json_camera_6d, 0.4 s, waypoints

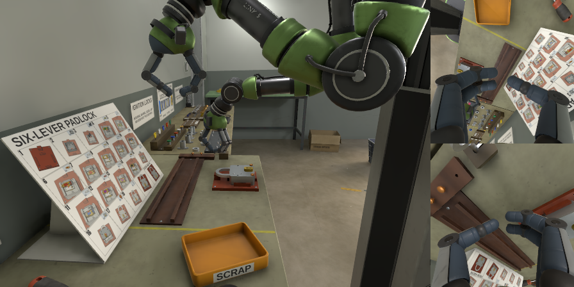R -3 32 935, -2 98 19, 83 13 -55, 10, tips 0 -14 129, 12 13 130, -12 13 130. L -83 -101 547, 3 95 31, -97 10 -23, 15, tips 0 17 129, 12 -15 131, -12 -15 131. Base. Camera 372, -2 -95 -30
{"right": {"position": [-0.003, 0.032, 0.935], "rotation": [0.560, -0.148, 0.815, 0.828, 0.129, -0.546], "gripper": 0.010, "thumb": [0.000, -0.014, 0.129], "index": [0.012, 0.013, 0.130], "middle": [-0.012, 0.013, 0.130]}, "left": {"position": [-0.083, -0.101, 0.547], "rotation": [0.254, 0.289, -0.923, -0.967, 0.103, -0.234], "gripper": 0.015, "thumb": [0.000, 0.017, 0.129], "index": [0.012, -0.015, 0.131], "middle": [-0.012, -0.015, 0.131]}, "base": [0.000, 0.000, 0.000]}

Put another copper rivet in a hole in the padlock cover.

{"right": {"position": [-0.060, 0.016, 1.021], "rotation": [0.750, -0.107, 0.652, 0.659, 0.201, -0.725], "gripper": 0.009, "thumb": [0.000, -0.014, 0.129], "index": [0.012, 0.014, 0.131], "middle": [-0.012, 0.013, 0.131]}, "left": {"position": [-0.082, -0.101, 0.547], "rotation": [0.255, 0.291, -0.922, -0.967, 0.104, -0.234], "gripper": 0.015, "thumb": [0.000, 0.016, 0.129], "index": [0.012, -0.015, 0.131], "middle": [-0.012, -0.016, 0.131]}, "base": [0.000, 0.000, 0.000]}
